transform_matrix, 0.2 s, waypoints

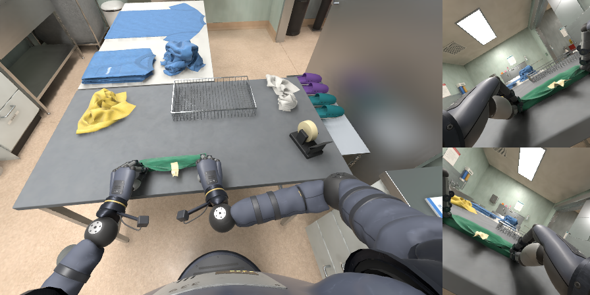R 465 35 866, 69 21 -69, 70 4 71, 0, tips 14 40 126, 21 50 125, 4 51 125, -13 47 122, -27 49 109. L 461 227 867, 70 -21 -68, -69 4 -72, 0, tips 14 -40 125, 21 -49 125, 4 -53 125, -13 -53 122, -28 -55 110. Base. Head -6 54. Camera 123 -7 1438, 58 -6 -81, -10 -99 0
right matrix: -0.179 0.699 0.692 0.465 0.977 0.040 0.212 0.035 0.120 0.714 -0.690 0.866; gripper: 0.000; thumb: 0.014 0.040 0.126; index: 0.021 0.050 0.125; middle: 0.004 0.051 0.125; ring: -0.013 0.047 0.122; little: -0.027 0.049 0.109
left matrix: -0.176 -0.694 0.698 0.461 -0.977 0.036 -0.211 0.227 0.121 -0.719 -0.684 0.867; gripper: 0.000; thumb: 0.014 -0.040 0.125; index: 0.021 -0.049 0.125; middle: 0.004 -0.053 0.125; ring: -0.013 -0.053 0.122; little: -0.028 -0.055 0.110
base: 0.000 0.000 0.000
head: -0.102 0.948

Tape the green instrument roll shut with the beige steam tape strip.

right matrix: -0.178 0.701 0.691 0.464 0.977 0.040 0.211 0.035 0.120 0.712 -0.692 0.867; thumb: 0.016 0.054 0.121; index: 0.020 0.042 0.123; middle: 0.004 0.048 0.124; little: -0.028 0.049 0.109
left gripper: 0.014; thumb: 0.015 -0.033 0.125; index: 0.022 -0.062 0.126; middle: 0.004 -0.061 0.126; ring: -0.013 -0.061 0.122; little: -0.028 -0.062 0.110
head: -0.105 0.947
